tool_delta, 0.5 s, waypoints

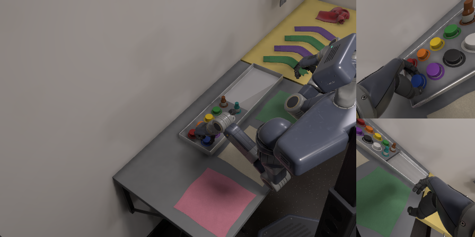R 470 1227 1377, 0 100 0, -79 0 62, 46, tips 15 16 124, 24 77 125, 7 77 125, -10 40 66, -22 39 59. L -12 1364 1155, 0 100 0, 73 0 -69, 33, tips 15 -22 125, 24 -69 126, 6 -70 125, -10 -42 56, -22 -42 51. Base. Camera 2207, -8 72 69, 99 11 0

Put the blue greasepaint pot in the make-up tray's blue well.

R500500500500500500501t500499500i500500500r500500500l500500499 L500500501500500500518t500509500i500490500m500491500r500501505l501503504 B500500500
